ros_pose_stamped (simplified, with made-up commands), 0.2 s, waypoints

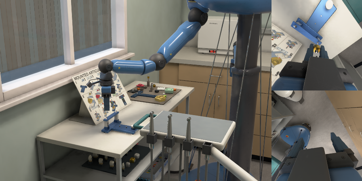R 319 -455 883, 0 0 -100, 0 -100 0, 94. L 119 817 937, 0 0 -100, -85 52 0, 24. Base. Camera -1419 1698 1563, 79 -55 -29, -57 -82 -1
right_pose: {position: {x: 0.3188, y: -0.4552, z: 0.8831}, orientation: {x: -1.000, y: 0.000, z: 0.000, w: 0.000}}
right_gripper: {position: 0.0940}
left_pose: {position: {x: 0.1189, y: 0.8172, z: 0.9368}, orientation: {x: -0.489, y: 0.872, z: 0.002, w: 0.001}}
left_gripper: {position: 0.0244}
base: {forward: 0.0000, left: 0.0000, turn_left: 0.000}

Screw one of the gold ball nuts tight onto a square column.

right_pose: {position: {x: 0.3190, y: -0.4556, z: 0.8828}, orientation: {x: -1.000, y: 0.000, z: 0.000, w: 0.000}}
left_pose: {position: {x: 0.1168, y: 0.8235, z: 0.9378}, orientation: {x: -0.497, y: 0.868, z: 0.002, w: 0.001}}
left_gripper: {position: 0.0006}
